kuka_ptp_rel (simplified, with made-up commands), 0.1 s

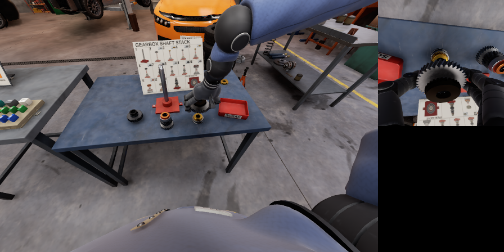R joints 125 36 -113 139 -64 -4 96, 599 -90 101, 34 13 -93, -10 99 11, 85, tips 0 -55 176, 15 52 178, -15 55 178. Torso joints 494. Base. Camera 132 -10 525, 63 -4 -77, -6 -100 0

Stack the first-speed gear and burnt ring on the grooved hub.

GRIP(70.3)
